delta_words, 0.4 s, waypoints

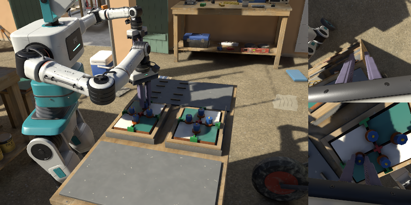R -68 595 1072, 0 100 0, -82 0 -57, 24. L -116 533 1563, 0 100 0, 63 0 78, 29. Camera 659, -2 48 88, 100 4 0

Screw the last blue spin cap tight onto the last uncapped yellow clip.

R right 0 tipaway 0 open 12 L right 0 tipaway 0
